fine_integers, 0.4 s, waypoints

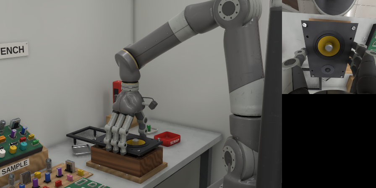R 490 17 901, -1 1 -100, -13 99 1, 133, tips 0 -80 177, 30 76 178, 0 76 178, -30 76 178. Base. Camera -342 869 1341, 66 -72 -23, -74 -68 1
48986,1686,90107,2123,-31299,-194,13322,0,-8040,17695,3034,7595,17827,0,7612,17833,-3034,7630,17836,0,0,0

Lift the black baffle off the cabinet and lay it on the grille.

49635,1540,93703,1162,-31044,-111,11868,0,-3256,17788,3034,4941,18035,0,4978,18036,-3034,4982,18043,0,0,-2
